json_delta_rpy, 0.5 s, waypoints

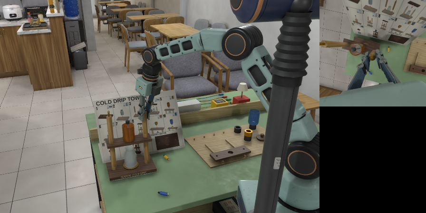R 428 502 269, 17 19 -97, 76 -65 0, 21. Base. Camera -659 359 805, 91 6 -41, 6 -100 -2

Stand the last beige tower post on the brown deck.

{"arm": {"position": {"x": 0.1, "y": -2.0, "z": -14.0}, "rotation": {"roll": -0.1, "pitch": 0.3, "yaw": 0.0}, "grip": 0.08}, "base": {"forward": 0.1, "left": 0.0, "turn_left": 0.0}}
